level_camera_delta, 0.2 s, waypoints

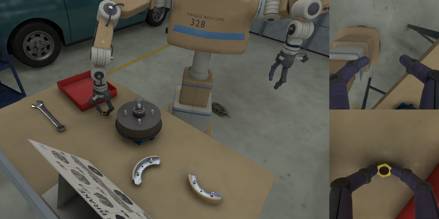R -244 728 795, 0 100 0, -91 0 41, 19, tips 0 -18 145, 0 17 146. L 536 486 802, 0 100 0, -5 0 -100, 50, tips 0 34 145, 0 -33 146. Base. Camera 744, 5 65 76, 100 -8 0

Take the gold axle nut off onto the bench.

R501500500500500500485t500510496i500485494 L500500500t500501500i500500500
